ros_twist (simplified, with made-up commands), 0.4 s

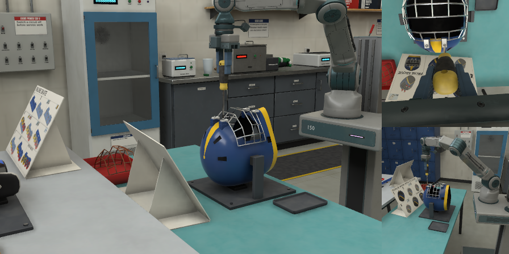R 599 -134 1197, 1 0 -100, 11 99 0, 31. Base. Camera 1641 933 1331, -63 -75 -22, -77 64 -1

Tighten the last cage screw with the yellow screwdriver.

twist: {linear: {x: -0.002, y: -0.002, z: 0.019}, angular: {x: 0.00, y: 0.00, z: 1.24}}
gripper: {position: 0.022}
cmd_vel: {linear: {x: 0.000, y: 0.000}, angular: {z: 0.000}}
